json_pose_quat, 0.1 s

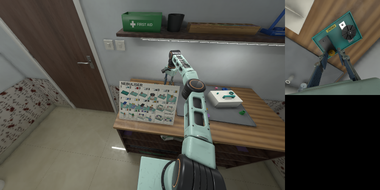R 731 3 101, 1 0 -100, 65 76 1, 39. Base. Camera 0 145 683, 69 9 -72, 13 -99 0
{"arm": {"position": [0.731, 0.003, 0.101], "rotation": [0.002, 0.347, 0.938, 0.003], "gripper": 0.039}, "base": [0.000, 0.000, 0.000]}

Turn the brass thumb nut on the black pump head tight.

{"arm": {"position": [0.731, 0.004, 0.101], "rotation": [0.002, 0.128, 0.992, 0.004]}}
